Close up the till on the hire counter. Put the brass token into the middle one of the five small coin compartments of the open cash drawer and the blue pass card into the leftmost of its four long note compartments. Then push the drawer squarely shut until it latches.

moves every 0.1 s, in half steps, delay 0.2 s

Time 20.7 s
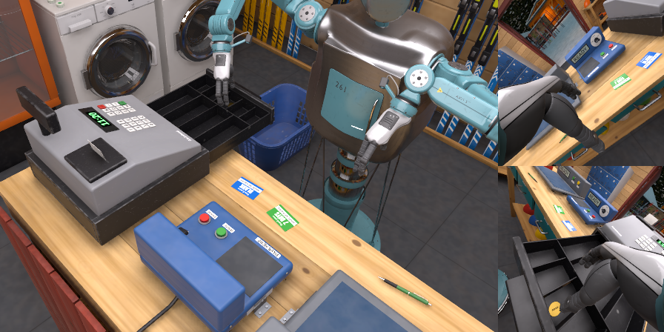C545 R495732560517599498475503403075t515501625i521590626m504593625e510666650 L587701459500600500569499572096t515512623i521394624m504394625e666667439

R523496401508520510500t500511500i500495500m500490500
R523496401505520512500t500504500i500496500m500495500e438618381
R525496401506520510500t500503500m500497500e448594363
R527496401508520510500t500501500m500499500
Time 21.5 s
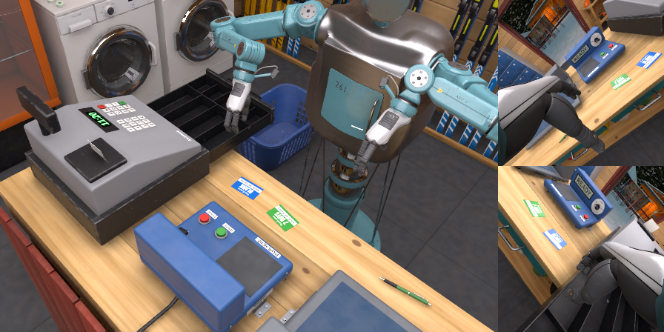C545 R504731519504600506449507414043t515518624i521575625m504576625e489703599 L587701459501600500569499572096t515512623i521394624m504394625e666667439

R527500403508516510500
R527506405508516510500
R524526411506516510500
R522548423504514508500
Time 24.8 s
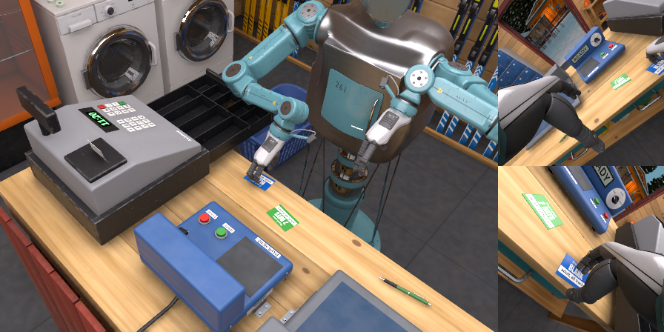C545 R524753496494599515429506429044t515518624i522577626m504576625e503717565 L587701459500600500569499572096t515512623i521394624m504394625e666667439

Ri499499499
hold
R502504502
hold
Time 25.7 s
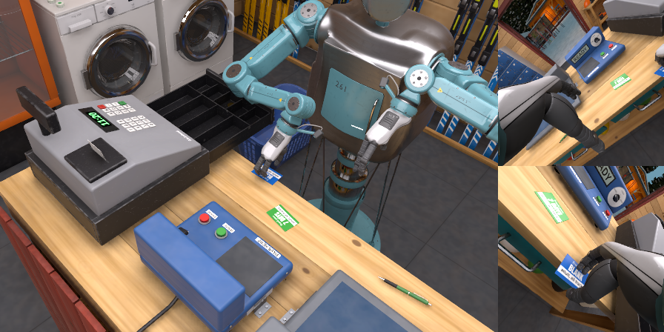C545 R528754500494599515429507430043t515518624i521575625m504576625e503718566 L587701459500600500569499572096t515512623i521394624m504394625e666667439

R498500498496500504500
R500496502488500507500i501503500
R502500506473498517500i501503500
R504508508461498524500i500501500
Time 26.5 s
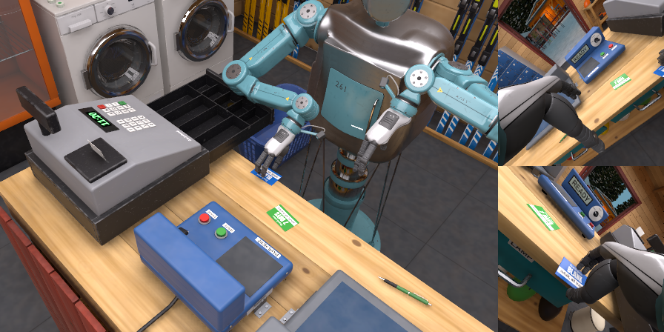C545 R527756499474595481433468433044t515518624i521576626m504576625e502722575 L587701459500600500569499572096t515512623i521394624m504394625e666667439

R500508496477498513500t500505500i500494500m500495500
R500498500498500500500m500495500
Rt500504500i500494500m500495500
Rt500504500i500494500m500495500
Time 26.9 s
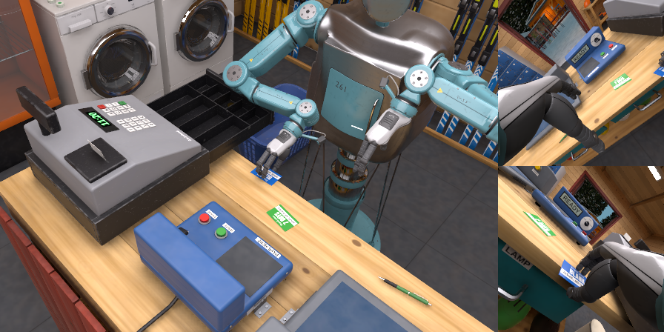C545 R527756498469590471436457436035t515521624i521571626m504572625e503723576 L587701459500600500569499572096t515512623i521394624m504394625e666667439

R502502504502500500500t500504500i500494500m500495500
Rt500504500i500494500m500495500
R500500502500500500500t500504500i500494500m500495500 L500498502
Rt500504500i500494500m500495500e494490494
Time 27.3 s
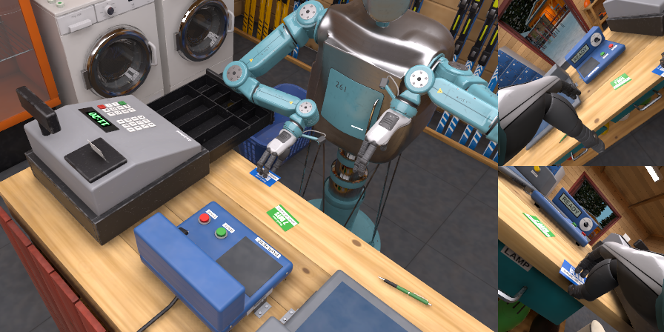C545 R527756498468590471436457436024t516526624i521564626m504566625e503723576 L587702459501600500569499572096t515512623i521394624m504394625e666667439

R502500502t500505500i500494500m500495500e490484490
Rt499500500i500494500m500495500e492484490
Ri500495499m500494500
Rt500504499m500499499
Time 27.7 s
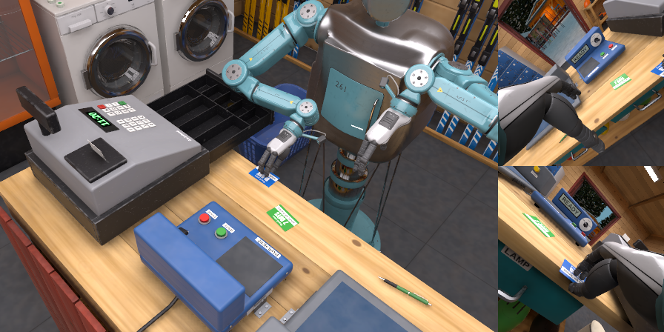C545 R527756498468590470436457436016t515528625i521558626m504560626e501721575 L587701459500600500569500572096t515512623i521394624m504394625e666667439

Rt500507499i500497499
Ri500497499m500500499
R500498500i500498499
R504494504504500498500t500497500i500505500m500506501
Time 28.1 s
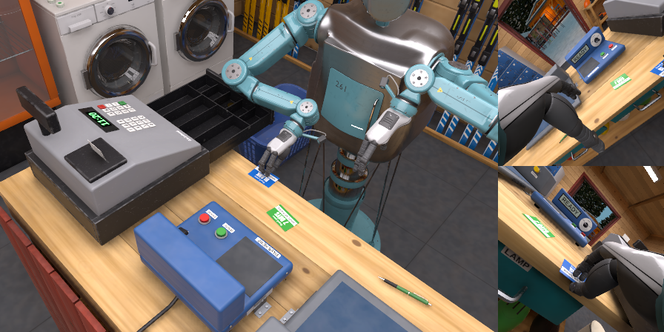C545 R527756498468590470436457436011t515532624i521556626m504559625e501721575 L587701459500600500569499572096t515512623i521394624m504394625e666667439

R506488504508500496500t500489501i500516501m500513501
R504484502514502491500t500485500i500520500m500516500
R500482498523502487500
R496482496527502485500m500506500
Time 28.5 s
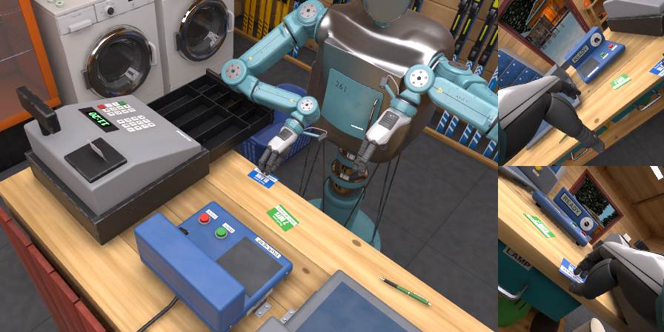C545 R528754499471593476434463434031t515524625i521569626m504570625e501720573 L587701459500600500569499572096t515512623i521394624m504394625e666667439

R494484494529502483500t500497500
R492488494529502483500e495478476
R490490492529500483500
R490494492529500485500
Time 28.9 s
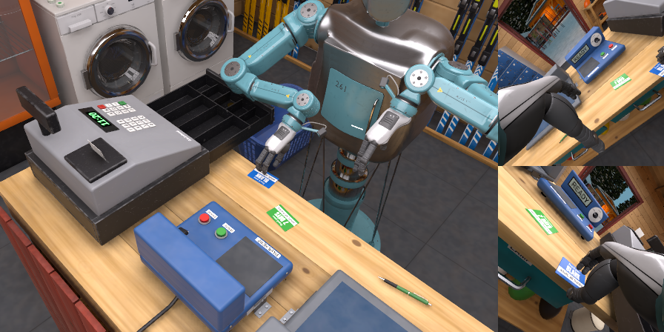C545 R527751498483598496430485430044t515517624i521576625m504576625e501716569 L587701459500600500569499572096t515512623i521394624m504394625e666667439

R492496494525502485500
R494498496519502489500
R496500498512500493500
R498500498
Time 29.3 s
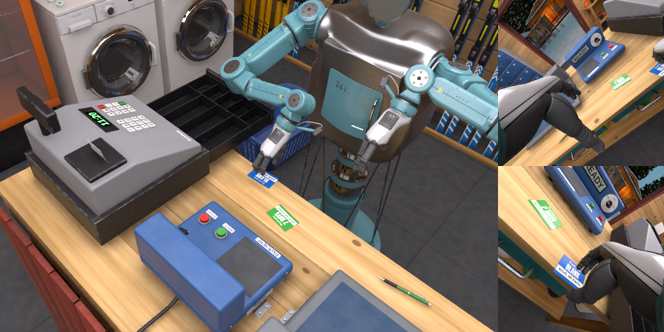C545 R526750498493599514429505429044t515517624i521576625m504576625e501713565 L587701459500600500569499572096t515512623i521394624m504394625e666667439

hold
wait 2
R500502500 L500498500
Re502494502 L500492500e496504498
R500502500e504488504 L500486500e494504498
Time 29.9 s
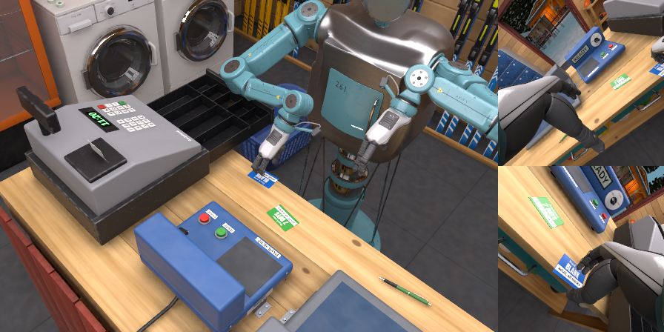C545 R526750498494599516430507429044t515517624i521576625m504576625e501713564 L587701459500600500569499572096t515512623i521394624m504394625e666667439

R500502500e506486506 L500482500e494498500
Re508484508 L500476500e496492500
Re508480510 L500470500e496486502
Re510476510 L502466500e498480502
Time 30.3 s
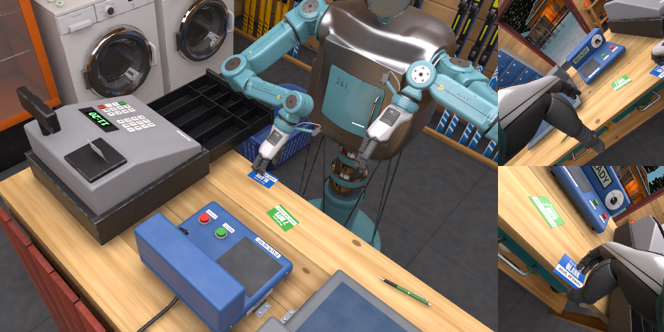C545 R526750498494599516430507429044t515517624i521576625m504576625e502710565 L587697459500600500569499572096t515512623i521394624m504394625e665667439

Re511474513 L502464502e498476504
R500502500e511472513 L500462502e498474504
Re512472511 L498460500e496472504
Re512472511 L500458498e496472504
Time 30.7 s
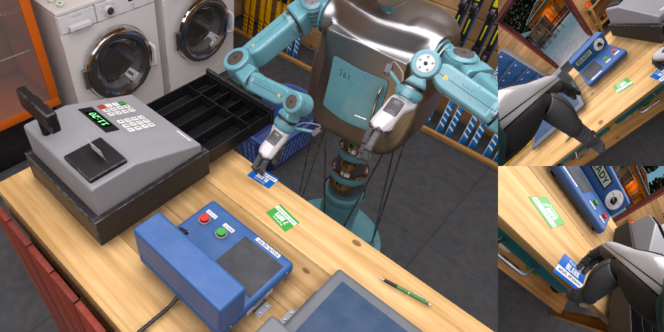C545 R526750498494599516430507429044t515517624i521576625m504576625e504705568 L588689459500600500569499572096t515512623i521394624m504394625e664662439

Re514470509 L500456498e496472504
Re514470509 L500456500e496470504
Re514470509 L500460502e496470504
R500500500e514470507 L500462500e498470504
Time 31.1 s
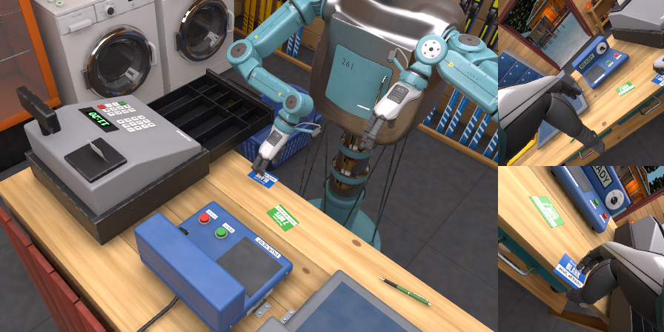C545 R526750498494599516430507429044t515517624i521576625m504576625e507698570 L588680459500600500569499572096t515512623i521394624m504394625e664656440

R500498500e512472505 L500466498e498474504
Re510476504 L500468500e496480502
Re510482504 L500474500e496484502
Re508484502 L498478500e496488502
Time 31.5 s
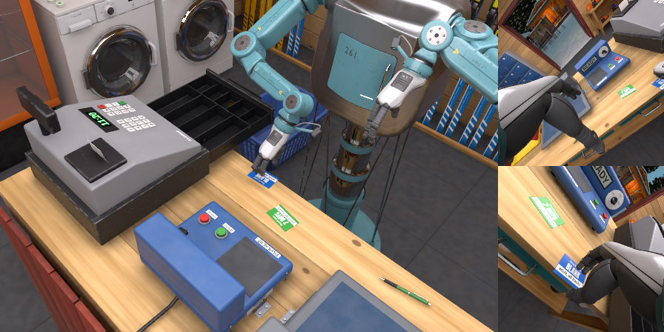C545 R526750498494599516430507429044t515517624i521576625m504576625e509692571 L588672459501600500569499572096t515512623i521394624m504394625e663650441

R500498500 L500484500e496498500
L500490500
hold
hold
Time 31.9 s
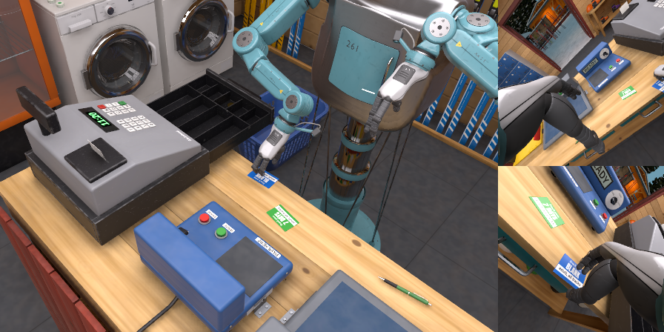C545 R526750498494599516430507429044t515517624i521576625m504576625e510690571 L587669459501600500569499572096t515512623i521394624m504394625e662649441

hold
R496508494500502502500
R495516488
R496518490
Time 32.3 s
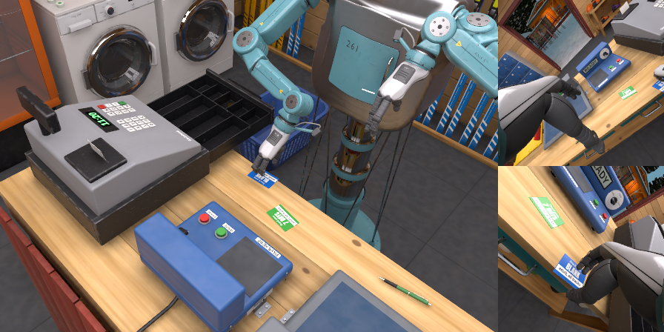C545 R526751497494599516429507430044t515517624i521576625m504576625e511690571 L587669459501600500569499572096t515512623i521394624m504394625e662649441

R498512496
R500508500
R500506500
hold
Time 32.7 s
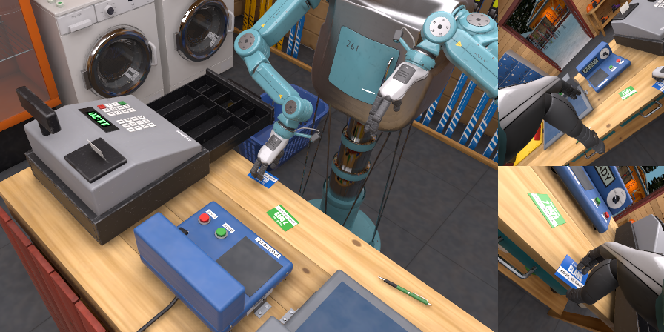C545 R525753496493598516429507430044t515517624i521576625m504576625e512691570 L587669459501600500569499572096t515512623i521394624m504394625e662649441

hold
R504502504i500501501
R506502506
R512504511i500501501
R513504515
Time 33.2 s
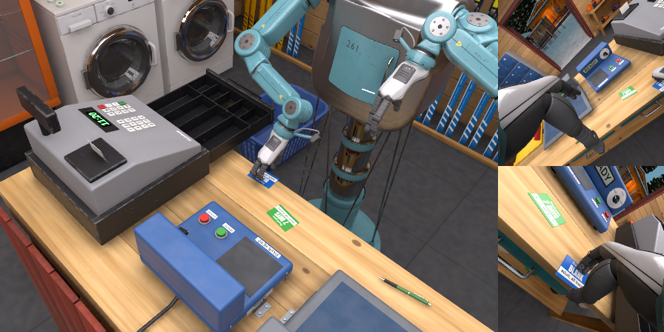C545 R525753496493599516429506430045t515517624i521577625m504576625e512691570 L587669459501600500569499572096t515512623i521394624m504394625e662649441

R513504517i500499500
R511506513
R508506508i500498499
hold
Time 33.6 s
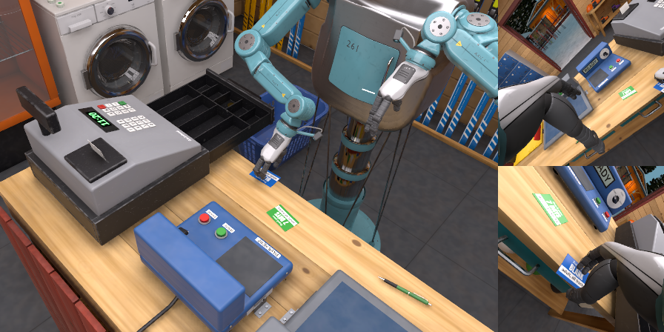C545 R528753498493599515429506430045t515517624i521578626m504576625e512692572 L587669459500600500569499572096t515512623i521394624m504394625e662649441

Ri500497499
hold
Ri501498500
hold
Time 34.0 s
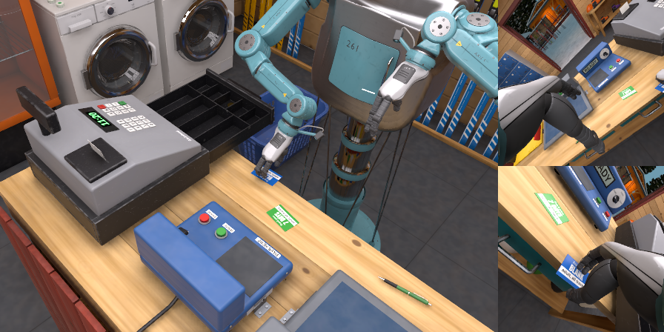C545 R528754499493599515429506430045t515517624i521577625m504576625e512693572 L587669459501600500569499572096t515512623i521394624m504394625e662649441

hold
R502500502496498502500i500499501
R502496504490498506500
R502500506475498515500
R502506508461498522500i500501500e502516534
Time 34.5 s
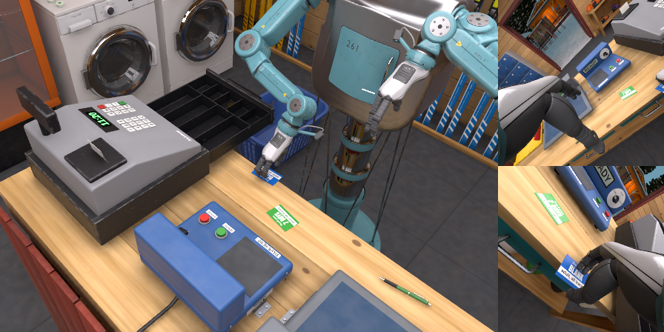C545 R528754499492599513430504429044t515517624i521575625m504576625e512693573 L587669459501600500569499572096t515512623i521394624m504394625e662649441

R502514506455498526500e508522536
R498516500453496528500e514526533
R496518496457496526500e519528525
R496516496463498522500t500502500i500497500m500498500e519524517
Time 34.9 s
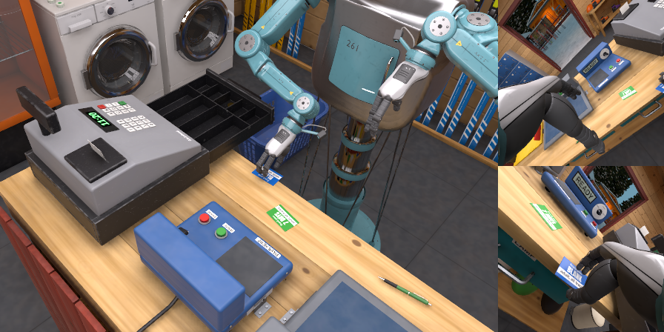C545 R528755499476596486432473432044t515517624i521576626m504576625e514698580 L587669459500600500569499572096t515512623i521394624m504394625e662649441

R498508496475498513500t500505500i500494500m500495500
R498502496i500494500m500495500
R496498496t500504500i500494500m500495500
R496498498t500504500i500494500m500495500
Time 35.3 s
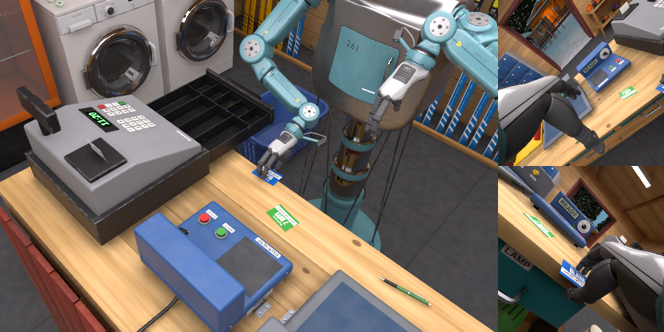C545 R527757498465587465438451439040t515519624i521573626m504574625e516701582 L587669459501600500569499572096t515512623i521394624m504394625e662649441

R496492498t500504500i500494500m500495500
R498488498t500504500i500494500m500495500
R498484498t500504500i500494500m500495500
R496482496t500504500i500493500m500495500
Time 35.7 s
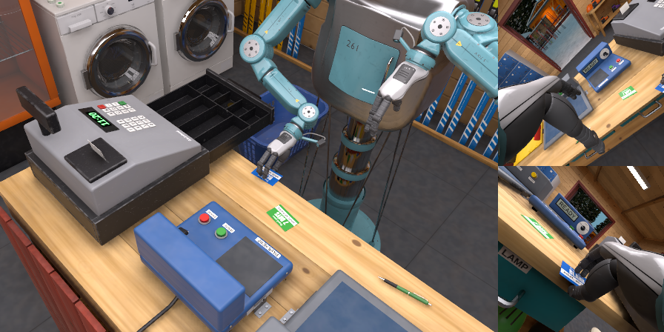C545 R526756497464587465439450439026t515524624i521565626m504567625e516700582 L587669459500600500569499572096t515512623i521394624m504394625e662649441

R496480496t500505500i500493500m500495500
R496482496t500505500m500495500
R494484496t500505500m500495500
R494484496t500505500m500496500
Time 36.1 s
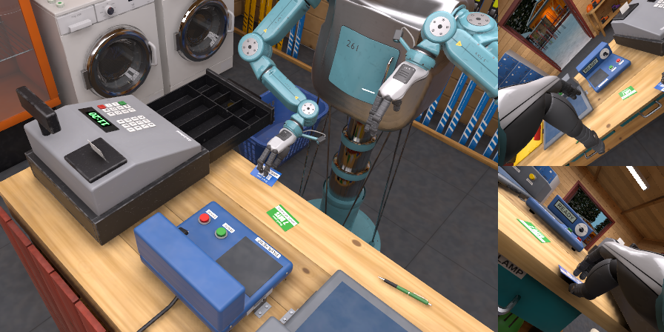C545 R526752496464587465439450439014t515529624i521557626m504560626e514699583 L587669459501600500569499572096t515512623i521394624m504394625e662649441

R494484494t500505500
R494488494t500505500i500498500m500496500
Rt500505500i500495500m500494500
R500498500t500505500
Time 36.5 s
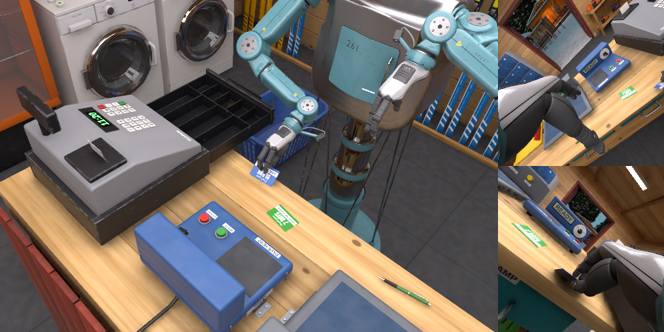C545 R524749495464587465439450439005t515535625i521555626m504556626e513698582 L587669459501600500569499572096t515512623i521394624m504394625e662649441

Rt500505499
Rt500506498i499495498m500498499
Rt501511495i499492496m500496497
Rt501516493i499489495m500494496
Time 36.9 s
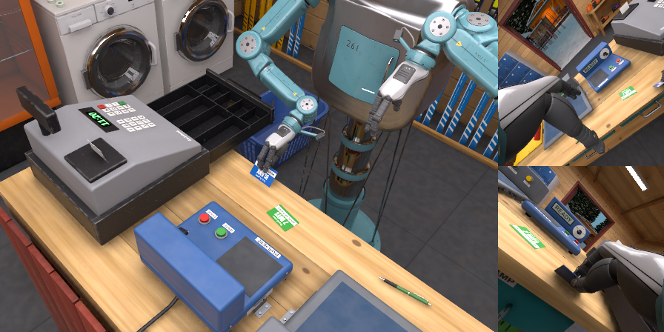C545 R524749495464587465439450439000t515538625i521552626m504552626e513698582 L587669459501600500569499572096t515512623i521394624m504394625e662649441

hold
R498492498i499491496
R496472496500498500500t502515495e486484495
R490446494500492500500e470468501
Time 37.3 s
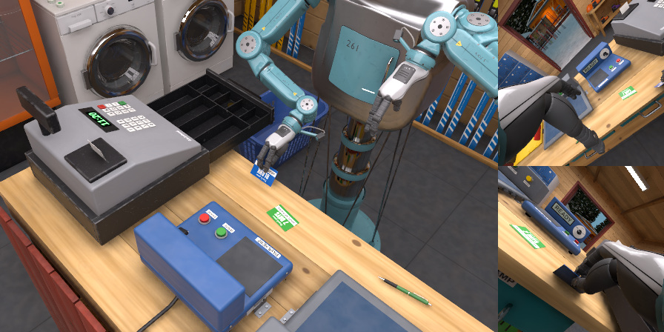C545 R524748495464587465439450439000t515540624i522550625m504551625e513698582 L587669459501600500569499572096t515512623i521394624m504394625e662649441

R480422495502484500500e455452512
R470412503504474500500e440436537
R461420518504458500500e431418569
R456440534506446500500e433406595
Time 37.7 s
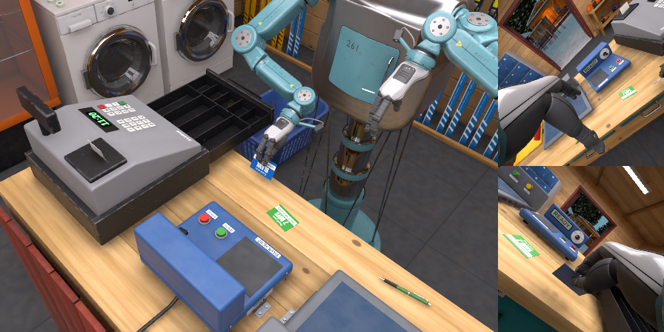C545 R522736494467587463444450434000t515540624i522551625m503551625e504688586 L587669459500600500569499572096t515512623i521394624m504394625e662649441

R456460542506442500500e449408604
R458474544506442500500e467416599
R460486546506442498500e482424587
R460492548506442498500e491430570
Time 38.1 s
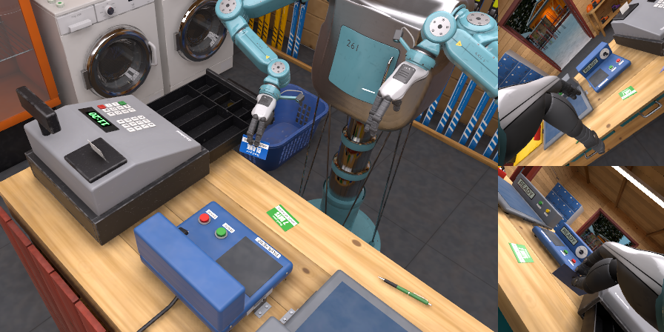C545 R513724501482588457473453416000t515540624i522551625m503551625e493669606 L587669459501600500569499572096t515512623i521394624m504394625e662649441

R458496548506442498500
R458496548506444498500
R458494546506444500500
R460494546506442500500
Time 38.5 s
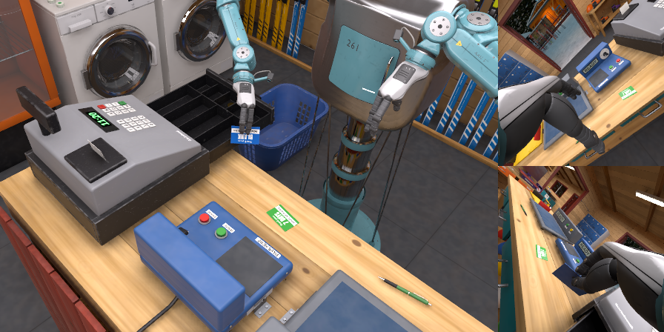C545 R506722511501590457510457410000t515540624i522551625m503551625e491655616 L587669459500600500569499572096t515512623i521394624m504394625e662649441

R460494546508442500500
R460498544508444500500
R462502542508446500500
R470514535508454500500
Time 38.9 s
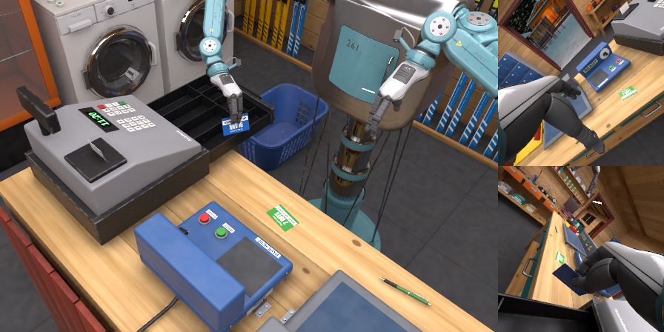C545 R498720521517592464546460421000t515540624i522551625m503551625e490648613 L587669459500600500569499572096t515512623i521394624m504394625e662649441

R481528521506470500500
R492532510
R498520502502496500500
hold
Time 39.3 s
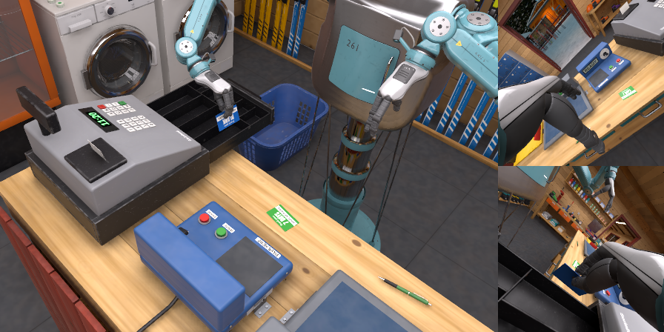C545 R493724527526593473566463435000t515540624i522551625m503551625e489650605 L587669459500600500569499572096t515512623i521394624m504394625e662649441

hold
hold
R500516498
R500532498500500498500
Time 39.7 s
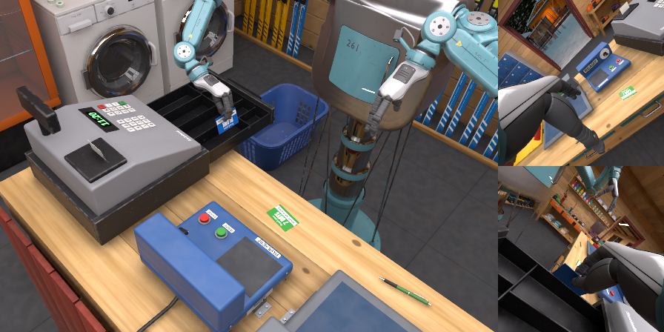C545 R493726527526593474567463435000t515540624i522551625m503551625e489651604 L587669459500600500569499572096t515512623i521394624m504394625e662649441

R500548500
R500554500
R500548498
R500538500
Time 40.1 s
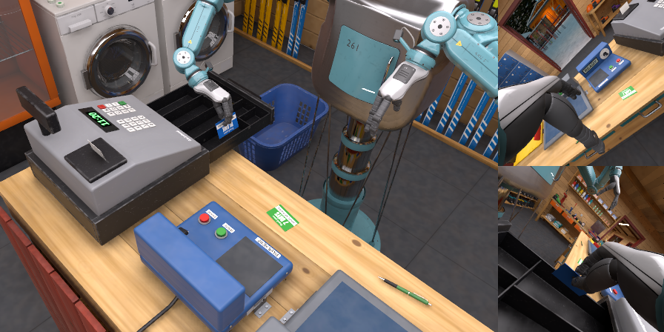C545 R493733527527593474566463435000t515540624i522551625m503551625e490657601 L587669459501600500569499572096t515512623i521394624m504394625e662649441

R500528500
R500520500t501511496i499492497m501496498
Rt500504499i499497499m500499499
Rt500499500i500501500m500501500
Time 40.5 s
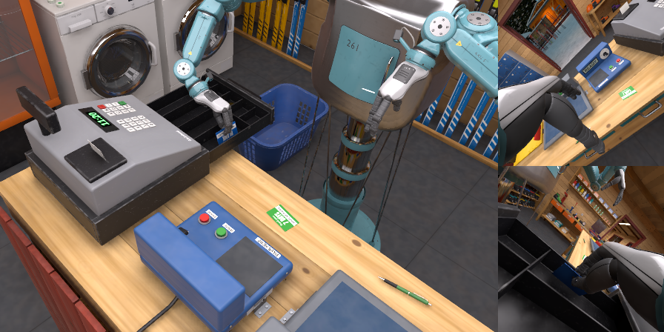C545 R493741527527593474566463435000t515540624i522551625m503551625e491661598 L587669459500600500569499572096t515512623i521394624m504394625e662649441

R500500500t500499500i500501500m500501500
Rt500498500i500502500m500502500
Rt500498500i500502500m500502500
Rt500494500i500507500m500507500
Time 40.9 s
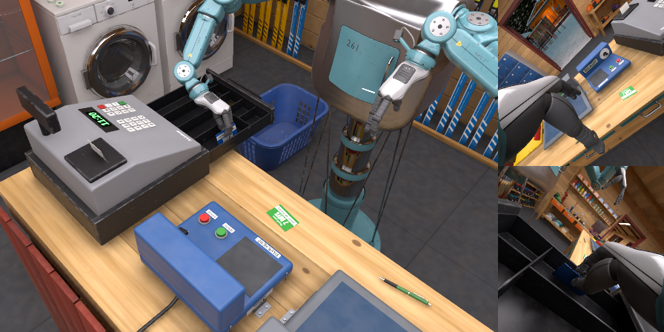C545 R493741527527593474566463435000t515538624i522553626m504553625e491661598 L587669459500600500569499572096t515512623i521394624m504394625e662649441

Rt500489500i500512500m500512500
Rt500492500i500511500m500511500
hold
hold
